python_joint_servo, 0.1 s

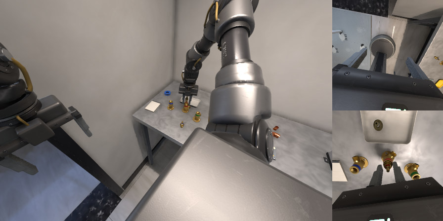R joints -34 134 -27 104 -18 21 -172, 368 -621 81, 0 0 -100, -90 -43 0, 29. L joints 143 -2 -109 107 -51 45 -154, 386 -22 316, 0 0 -100, 0 -100 0, 110. Torso joints 729. Camera 101 -65 579, 45 -57 -69, -79 -62 0
right.servo_j([-0.596, 2.333, -0.470, 1.818, -0.305, 0.372, -3.003])
right.gripper.move(0.029)
left.servo_j([2.502, -0.031, -1.904, 1.868, -0.897, 0.780, -2.696])
left.gripper.move(0.110)
torso.move(0.729)

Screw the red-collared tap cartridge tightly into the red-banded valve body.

right.servo_j([-0.597, 2.332, -0.470, 1.816, -0.305, 0.373, -3.005])
right.gripper.move(0.000)
